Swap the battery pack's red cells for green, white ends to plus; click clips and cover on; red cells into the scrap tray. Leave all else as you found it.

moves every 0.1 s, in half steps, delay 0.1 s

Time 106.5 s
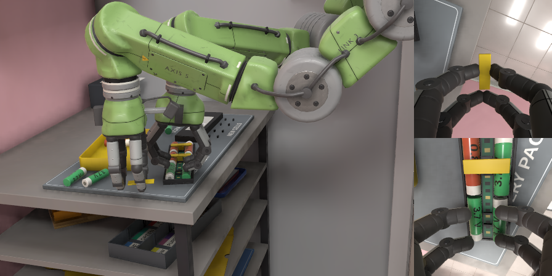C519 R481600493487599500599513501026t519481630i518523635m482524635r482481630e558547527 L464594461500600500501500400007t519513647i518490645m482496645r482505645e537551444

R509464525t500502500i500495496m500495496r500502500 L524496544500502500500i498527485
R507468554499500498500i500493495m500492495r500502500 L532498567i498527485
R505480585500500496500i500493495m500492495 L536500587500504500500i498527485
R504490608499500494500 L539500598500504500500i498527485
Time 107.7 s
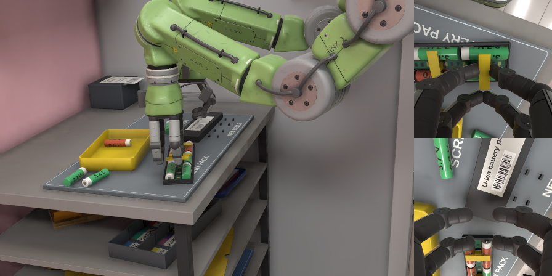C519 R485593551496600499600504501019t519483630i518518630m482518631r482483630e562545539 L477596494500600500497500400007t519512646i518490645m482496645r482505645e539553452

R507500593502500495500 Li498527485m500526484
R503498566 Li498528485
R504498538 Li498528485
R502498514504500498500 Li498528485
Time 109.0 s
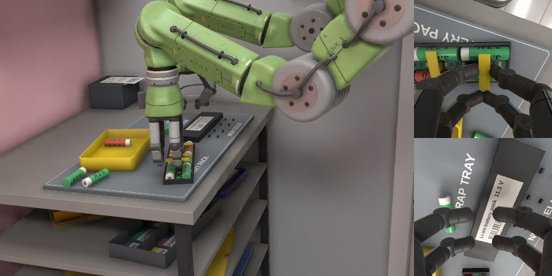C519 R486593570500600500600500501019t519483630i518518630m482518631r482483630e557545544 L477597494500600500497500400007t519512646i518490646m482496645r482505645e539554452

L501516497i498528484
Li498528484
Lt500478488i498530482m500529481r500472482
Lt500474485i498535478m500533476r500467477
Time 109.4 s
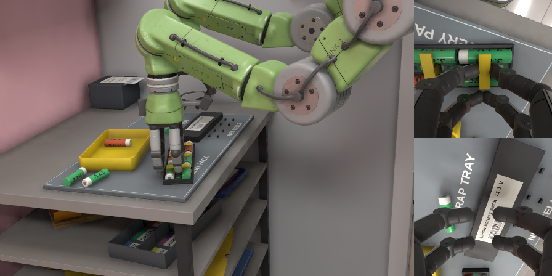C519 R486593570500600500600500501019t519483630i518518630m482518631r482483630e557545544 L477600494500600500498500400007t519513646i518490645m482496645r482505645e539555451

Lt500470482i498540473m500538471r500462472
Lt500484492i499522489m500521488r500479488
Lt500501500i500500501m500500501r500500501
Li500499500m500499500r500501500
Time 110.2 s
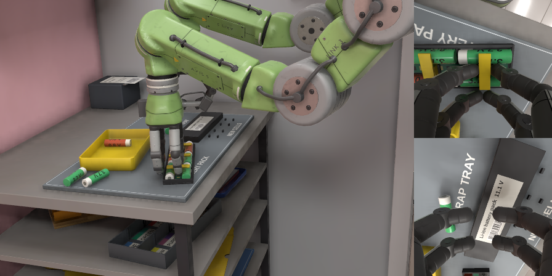C519 R485593570500600500600500501019t519483630i518518630m482518631r482483630e557545544 L477601493500600500498500400013t519516647i518487646m482493646r482508646e539555451

Lt500505500i500493501m500491501r500508501
Lt500502500i500493501m500492501r500507501
Lt500498500i500494501r500504501
L502490499502498499500i500499500m500501500r500501500
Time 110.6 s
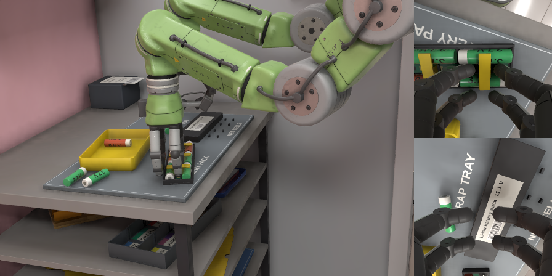C519 R486593570500600500600500502019t519483630i518518630m482518631r482483630e557545544 L477601493500600500498500400022t519520647i518482646m482484647r482515646e540555451

L502476499502494499500t500493497i500510497m500511496r500489496
L502472499500494500500t500487494i500522492m500522491r500479491
L502482499t500479490i500532484m500531483r500469483
Lt500504502i500495502m500495503r500505503
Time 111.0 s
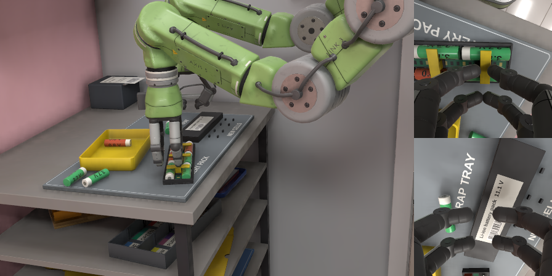C519 R486593570500600500600500501019t519483630i518518630m482518631r482483630e557545544 L477596494500600500501500400000t519508642i518496641m482495643r482506643e539554452

Lt500504505i500494506m500497504r500503504
Lr500503504
Lt500499502m500501502r500499502
Lt500495500i500504500m500504500r500496500
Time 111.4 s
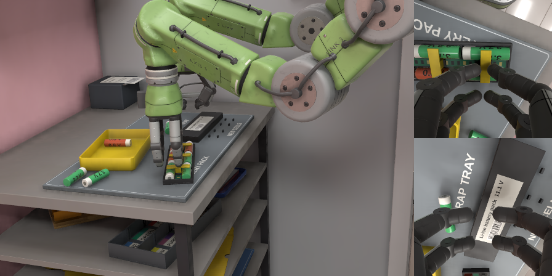C519 R486593570500600500600500501019t519483630i518518630m482518631r482483630e557545544 L477596494500600500501500400007t519512647i518490647m482492647r482509647e539554452

Lt500494500i500506500m500504500r500495500
L502504499t499494500
L502510499t499493497i500510496m500511496r500489496
L501514497t500482490i500525485m500526485r500474485
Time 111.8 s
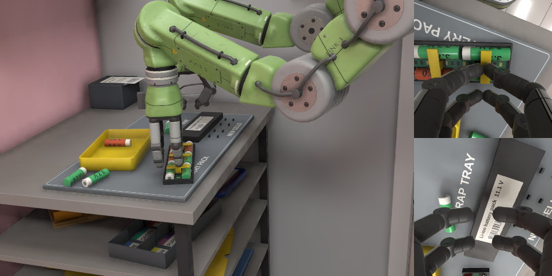C519 R486593570500600500600500501019t519483630i518518630m482518631r482483630e557545544 L477597494500600500501500400000t519507647i518493648m482493647r482507647e539554452

L503520497t500474484i500537474m500538474r500462474
L502524499t500474483i500538472m500539471r500461471
L504530498r500462472
L503532497t500475485
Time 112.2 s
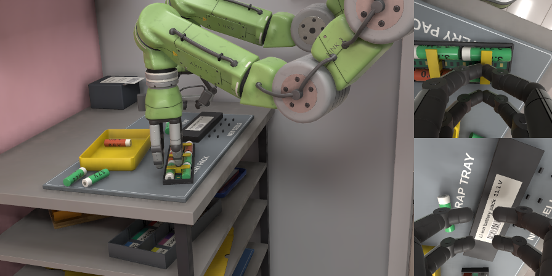C519 R486593569500600500600500502019t519483630i518518630m482518631r482483630e557545544 L477598494500600501501501400000t519504644i518495646m482495647r482505647e538554452

Li500537473
Lt500476486
hold
hold
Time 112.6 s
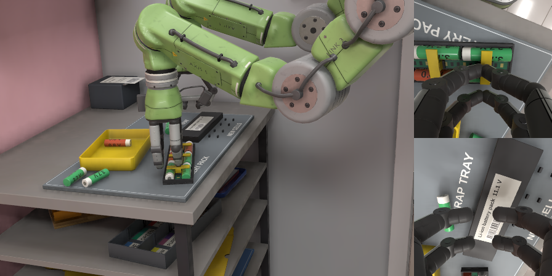C519 R486593569500600500600500502019t519483630i518518630m482518631r482483630e557545544 L477598494501600501501501400000t519503644i518494646m482495647r482505647e538554452

L503518497
L503504497
L503492497
L504482498i500537474m500538473r500463473
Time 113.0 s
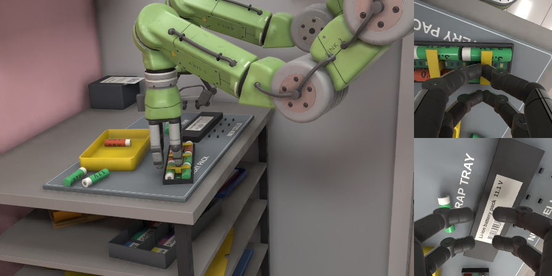C519 R486593570500600500600500501019t519483630i518518630m482518631r482483630e557545544 L477598494501600500501500400000t519503645i518494646m482496647r482505647e538554452

L503480512t500485491i500527483m500527482r500473482
L506488528t500501498i500505495m500505495r500495495
L503494551t500513501i500488500m500488500r500512500
L500498568t500514501i500486501m500486500r500514500
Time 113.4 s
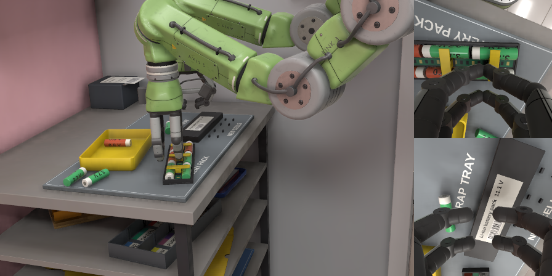C519 R486593569500600500600500501019t519483630i518518630m482518631r482483630e557545544 L478595498500600500501500400000t519507645i518495645m482494646r482506646e538553453

R500502500 L499498562t500511502
L500500544r500507501
L502498519
L504498505
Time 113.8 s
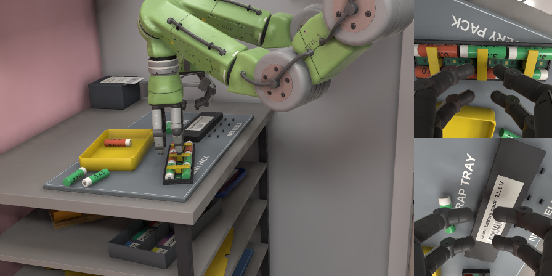C519 R485594570500600500600500501019t519483630i518518630m482518631r482483630e557545544 L477595510501600499501499400021t519519647i518482647m482482646r482519646e533552460

hold
hold
hold
hold
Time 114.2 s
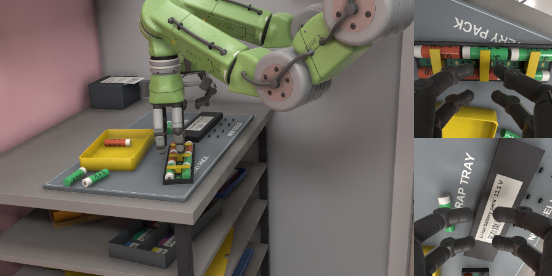C519 R486593569500600500600500501019t519483630i518518630m482518631r482483630e557545544 L478595510500600500501500400022t519519647i518481647m482481646r482519647e533552460

L499500498
hold
hold
L501498497
hold
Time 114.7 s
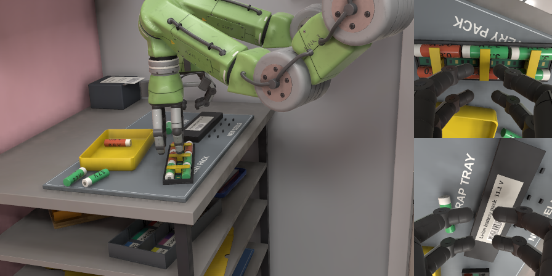C519 R486593570500600500600500501019t519483630i518518630m482518631r482483630e557545544 L477595509500600500501500400022t519519647i518481647m482481646r482519647e533552460

hold
L502510499
L502522499
L502528499
L501524497
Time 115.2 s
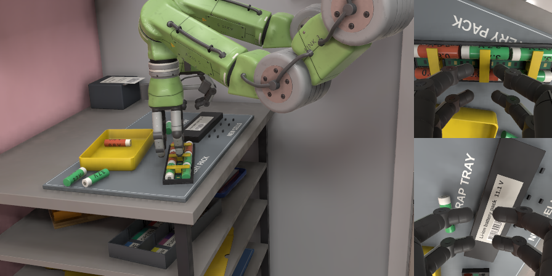C519 R486594570500600500600500501019t519483630i518518630m482518631r482483630e557545544 L477598510500600500501500400022t519519647i518481647m482481646r482519647e533553460

L501514497
hold
hold
Lt500497500i500503500m500502500r500497500
Lt500495500i500505500m500504500r500495500
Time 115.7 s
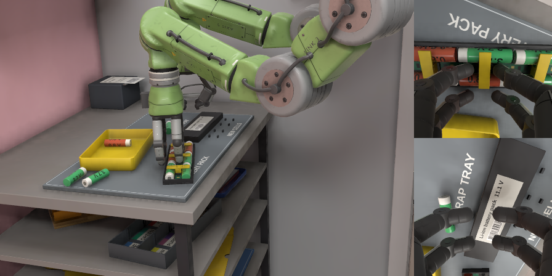C519 R486594570500600500600500501019t519483630i518518630m482518631r482483630e557545544 L477601509500600500501500400021t519518647i518482647m482481646r482519647e534554460

Lt500495500i500505500r500495500
Lt500495500i500505500m500504500r500495500
Lt500499500i500505500m500504500r500495500
Li500505500m500504501r500495500
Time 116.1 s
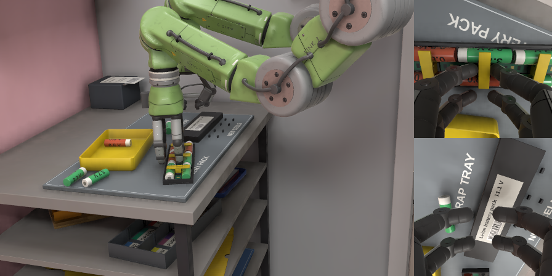C519 R486594570500600500600500501019t519483630i518518630m482518631r482483630e557545544 L477601509500600500501500400012t519514647i518487647m482485646r482513647e534554460

Li500501499m500504500r500495499
Lt500500499i500500499m500505500r500494500
Lm500506500r500495500
Lm500505500r500496500
